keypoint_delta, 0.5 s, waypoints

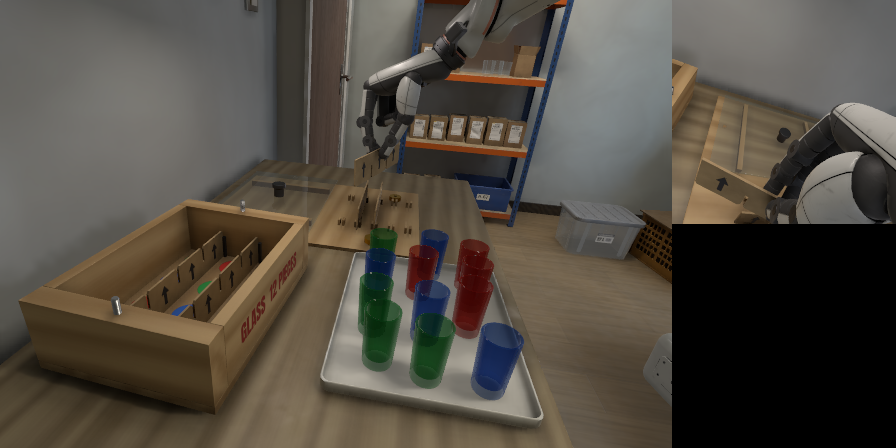R 97 189 766, -12 99 -9, -85 -5 53, 0, tips 21 57 177, 33 76 178, 8 77 178, -14 59 80, -31 59 73. Base. Camera 376, 2 42 91, 100 -6 0

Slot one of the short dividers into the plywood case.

R447500451494501506500501513t502515495i499493497m500494497r500502499l501500500 B500500500
